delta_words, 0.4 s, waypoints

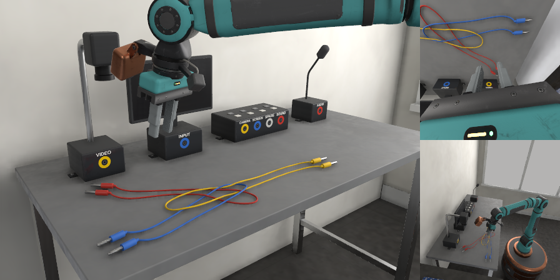R -103 229 746, -19 97 14, -59 0 -81, 31. Camera 1235, 0 32 95, 100 1 0

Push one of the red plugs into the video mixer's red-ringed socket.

R left 99 down 122 away 64 tipaway 8 ccw 24 tipleft 18
